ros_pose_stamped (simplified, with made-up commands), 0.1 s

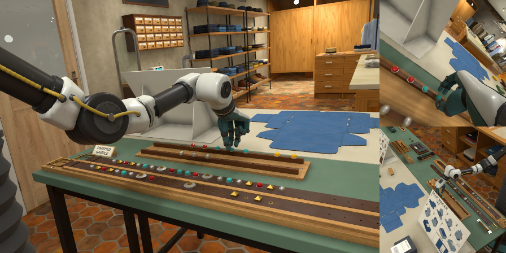R 650 -352 43, 3 0 -100, 100 1 3, 20, tips 15 29 125, 24 64 125, 6 64 125, -10 40 66, -22 39 60. Base. Camera -109 -705 343, 81 53 -27, 52 -85 -10
pose: {position: {x: 0.6505, y: -0.3518, z: 0.0428}, orientation: {x: 0.705, y: 0.709, z: 0.012, w: 0.012}}
gripper: {position: 0.0198}
thumb: {thumb_x: 0.0152, thumb_y: 0.0293, thumb_z: 0.1245}
index: {index_x: 0.0237, index_y: 0.0641, index_z: 0.1251}
middle: {middle_x: 0.0060, middle_y: 0.0640, middle_z: 0.1249}
ring: {ring_x: -0.0101, ring_y: 0.0399, ring_z: 0.0663}
little: {little_x: -0.0217, little_y: 0.0388, little_z: 0.0598}
base: {forward: 0.0000, left: 0.0000, turn_left: 0.000}

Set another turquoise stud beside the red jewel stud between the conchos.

pose: {position: {x: 0.6505, y: -0.3518, z: 0.0367}, orientation: {x: 0.705, y: 0.709, z: 0.012, w: 0.013}}
gripper: {position: 0.0200}
thumb: {thumb_x: 0.0152, thumb_y: 0.0291, thumb_z: 0.1242}
index: {index_x: 0.0235, index_y: 0.0647, index_z: 0.1251}
little: {little_x: -0.0213, little_y: 0.0391, little_z: 0.0590}
base: {forward: -0.0001, left: -0.0002, turn_left: 0.000}
